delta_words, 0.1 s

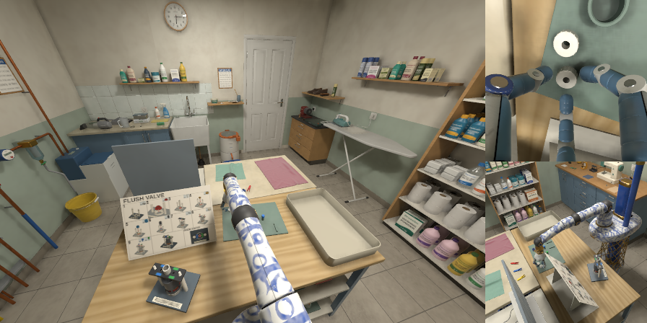R -79 770 728, -4 99 13, -6 13 -99, 36, tips 0 -26 146, 23 13 146, -22 13 147. Base. Camera 1624, 0 51 86, 100 0 0

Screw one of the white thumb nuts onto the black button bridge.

R down 8 tipaway 0 open 1t500500501i499500500m500500500 B500500500
